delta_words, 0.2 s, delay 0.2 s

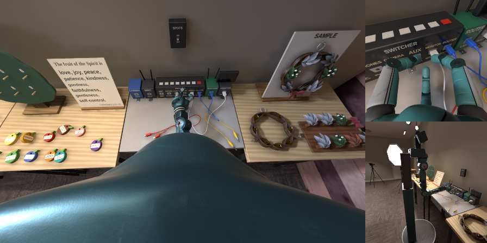R 24 645 490, 31 44 84, 74 45 -51, 25, tips 0 -21 152, 19 11 152, -18 10 152. Base. Head 1 64. Camera 717, 0 90 44, 100 0 0

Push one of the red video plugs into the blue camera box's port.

R right 1 up 14 near 15 tipleft 18 close 1t500500500i500500500m500500500 B500500500
